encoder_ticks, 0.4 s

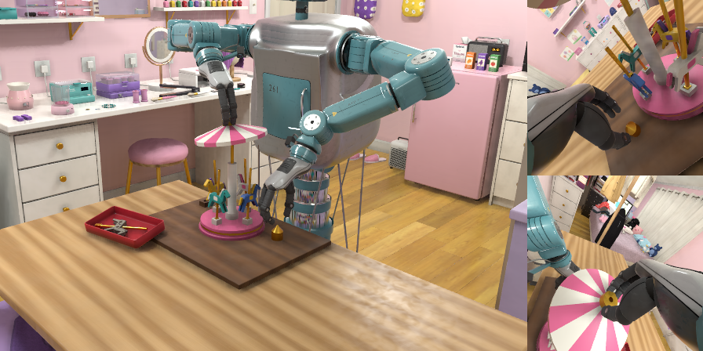R joints 104 -4 -87 66 91 -50 15, 529 187 289, -5 17 -98, 53 84 12, 22, tips 14 23 124, 23 61 125, 6 60 126. L joints 103 68 -123 118 35 -46 77, 488 319 77, 0 0 -100, -100 0 0, 42, tips 15 -19 124, 24 -76 125, 7 -76 125. Torso joints 272. Base. Camera 1352 1146 587, -66 -67 -33, -72 70 2
3235,2005,1061,2796,3079,1475,2223,22,14,23,124,23,61,125,6,60,126,3217,2822,644,3386,2449,1520,2923,42,15,-19,124,24,-76,125,7,-76,125,272,0,0,2048

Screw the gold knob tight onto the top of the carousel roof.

3229,2006,1059,2800,3073,1481,2232,7,17,46,117,22,48,121,5,49,121,3217,2822,644,3386,2449,1520,2923,42,15,-18,124,24,-76,125,7,-76,125,272,0,0,2048
